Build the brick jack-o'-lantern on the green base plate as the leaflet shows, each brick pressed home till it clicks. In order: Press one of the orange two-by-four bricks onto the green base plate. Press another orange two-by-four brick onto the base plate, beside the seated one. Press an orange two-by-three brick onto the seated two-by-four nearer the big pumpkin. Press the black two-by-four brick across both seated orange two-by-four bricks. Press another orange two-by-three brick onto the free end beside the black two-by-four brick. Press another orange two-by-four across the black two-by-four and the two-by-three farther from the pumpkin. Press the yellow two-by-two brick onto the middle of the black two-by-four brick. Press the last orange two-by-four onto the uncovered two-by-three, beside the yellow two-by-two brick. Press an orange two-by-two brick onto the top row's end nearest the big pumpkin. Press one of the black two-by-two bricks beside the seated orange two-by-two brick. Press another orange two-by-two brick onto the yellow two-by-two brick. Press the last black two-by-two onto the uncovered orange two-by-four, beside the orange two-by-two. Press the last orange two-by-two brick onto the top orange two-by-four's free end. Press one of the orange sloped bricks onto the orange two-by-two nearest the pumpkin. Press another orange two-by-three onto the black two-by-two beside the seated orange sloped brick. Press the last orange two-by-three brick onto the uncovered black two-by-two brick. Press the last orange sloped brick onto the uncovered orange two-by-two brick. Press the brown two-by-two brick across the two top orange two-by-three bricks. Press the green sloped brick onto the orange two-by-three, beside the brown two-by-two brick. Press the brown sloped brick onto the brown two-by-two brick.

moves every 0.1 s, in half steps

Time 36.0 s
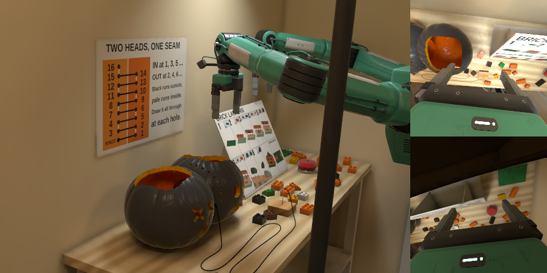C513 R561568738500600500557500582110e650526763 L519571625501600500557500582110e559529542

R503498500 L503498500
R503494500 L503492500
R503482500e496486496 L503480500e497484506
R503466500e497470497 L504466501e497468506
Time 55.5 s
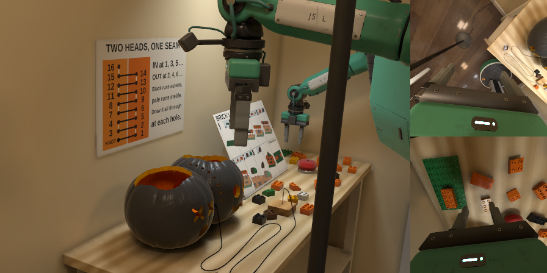C513 R602623759500600500587500451049e668519714 L515545451501600500499500600110e595503407

R585498431500490500500
R579498426497490500500
R572500419497490500500e565474465
R560500411499490499500e561474463
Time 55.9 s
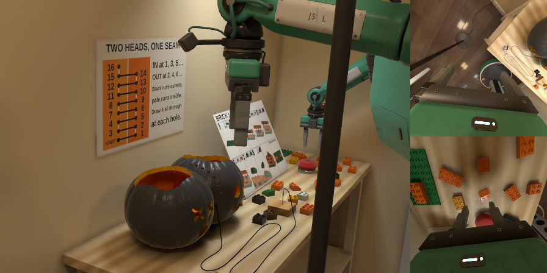C513 R619623743500600500591500458049e684512707 L515545451501600500499500600110e595503407

R544498405500490500500e545472468
R527500400500490500500e530474476
R511500396499490499500e518480484
R493500396497490500500e503486494
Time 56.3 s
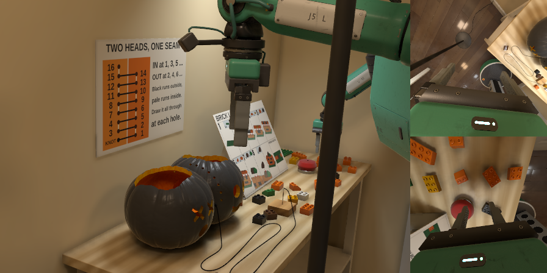C513 R626623721500600500594500465049e692506701 L515545451501600500499500600110e595503407

R480500398499490501500e496494502
R472500398500490500500e488504510
R467500399500490500500e479516516
R465502402499490499500e469520525
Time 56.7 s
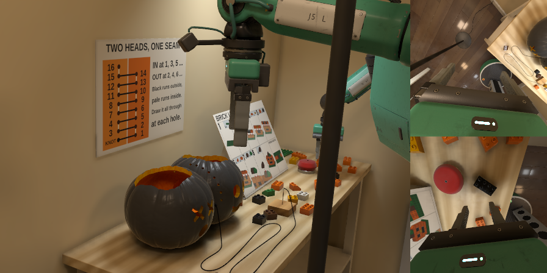C513 R620623698500600501596500472049e690507702 L515545451501600500499500600110e595503407

R465508402497490500500e456530530
R468516408499490501500
R471524419500490500500
R481532441500490500500
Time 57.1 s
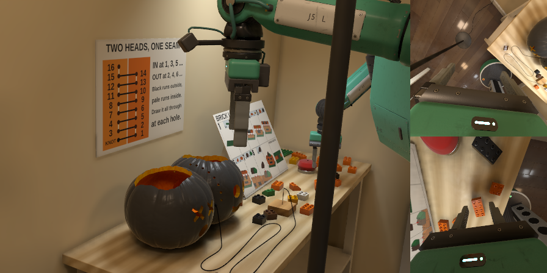C513 R613626679500600500598500480049e678514710 L515545451501600500499500600110e595503407

R490536466500490500500
R498526485
R500510494499498501500
hold
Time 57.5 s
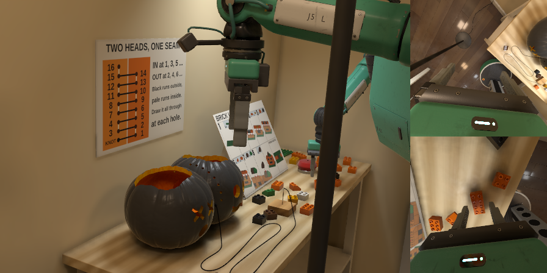C513 R611632674500600500599500484049e670517713 L515545451501600500499500600110e595503407

hold
hold
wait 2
R501500501
hold
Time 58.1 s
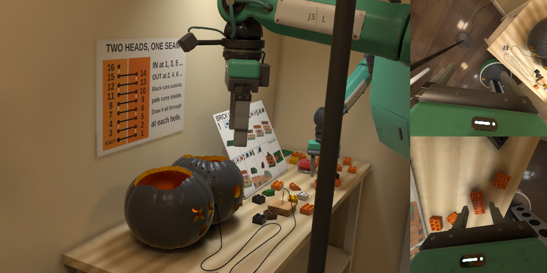C513 R611632674500600500599500484049e670517713 L515545451501600500499500600110e595503407

hold
R501500499
R500508497
R498518496
R498526496e461506513
